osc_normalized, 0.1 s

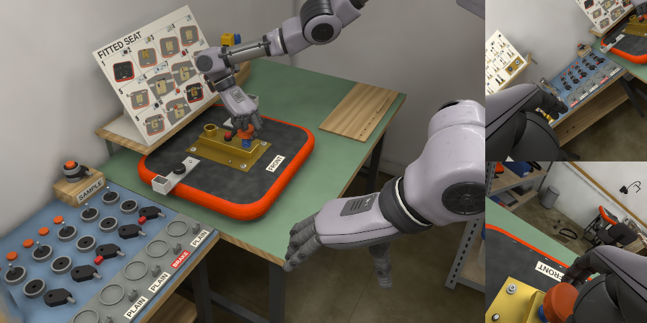R 445 -403 140, 2 0 -100, -58 82 -1, 59, tips 15 10 124, 24 84 125, 5 84 126, -11 40 66, -27 38 60. L 475 324 405, 6 7 -100, -74 67 0, 96, tips 15 12 123, 26 -105 124, 5 -106 125, -16 -106 122, -40 -102 103. Base. Camera 677 680 893, -16 -77 -62, -97 22 -3

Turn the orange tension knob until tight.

[-0.003, 0.007, 0.001, 0.004, 0.008, 0.163, -0.23, 0.000, 0.000, 0.000, 0.000, 0.000, 0.000, 0.000, 0.000, 0.000, 0.000, 0.000, 0.000, 0.000, 0.000, 0.000, 0.000, 0.000, 0.000, 0.000, 0.000, 0.000, -1.00, 0.000, 0.000, 0.000, 0.000, 0.000, 0.000, 0.000, 0.000, 0.000, 0.000, 0.000, 0.000, 0.000, 0.000, 0.000, 0.000, 0.000, 0.000]
